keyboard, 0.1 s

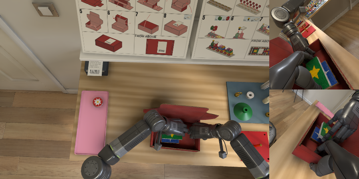R 304 1137 147, 9 100 -1, -98 9 16, 5, tips 14 36 123, 21 55 124, 5 57 124, -12 57 122, -28 57 109. L 178 1092 158, -1 100 -1, -100 0 6, 96, tips 15 11 123, 21 -101 125, 4 -101 125, -12 -101 121, -28 -96 107. Base. Camera 1163, -1 94 33, 100 1 0

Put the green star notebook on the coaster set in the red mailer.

R> x5 L> a1 f7 x14
